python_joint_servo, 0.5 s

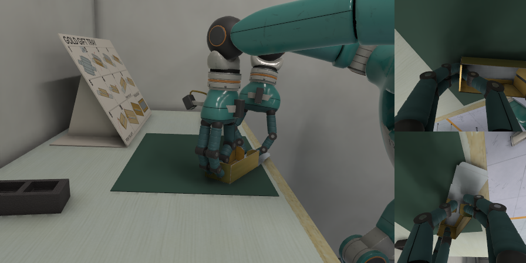R joints 129 51 -90 100 93 -67 -76, 549 -13 28, 19 17 -97, -89 45 -9, 10, tips 0 -13 145, 12 14 146, -12 13 146. L joints 130 39 -95 61 -76 82 -90, 647 73 24, 4 5 -100, -74 -66 -6, 0, tips 0 8 144, 12 -5 145, -12 -5 146. Torso joints 316. Base. Camera 801 589 234, -21 -94 -25, -98 21 3
right.servo_j([2.249, 0.896, -1.570, 1.753, 1.617, -1.164, -1.324])
right.gripper.move(0.010)
right.move_thumb(0.000, -0.013, 0.145)
right.move_index(0.012, 0.014, 0.146)
right.move_middle(-0.012, 0.013, 0.146)
left.servo_j([2.262, 0.679, -1.660, 1.071, -1.323, 1.427, -1.566])
left.gripper.move(0.000)
left.move_thumb(0.000, 0.008, 0.144)
left.move_index(0.012, -0.005, 0.145)
left.move_middle(-0.012, -0.005, 0.146)
torso.move(0.316)
base.move(0.000, 0.000, 0.000)

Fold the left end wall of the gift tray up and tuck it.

right.servo_j([2.266, 1.026, -1.586, 1.951, 1.563, -1.117, -0.965])
right.gripper.move(0.021)
right.move_thumb(0.000, -0.019, 0.145)
right.move_index(0.012, 0.019, 0.146)
right.move_middle(-0.012, 0.018, 0.146)
left.servo_j([2.261, 0.679, -1.660, 1.073, -1.323, 1.426, -1.566])
left.move_thumb(0.000, -0.010, 0.134)
left.move_index(0.012, 0.009, 0.138)
left.move_middle(-0.012, 0.012, 0.137)
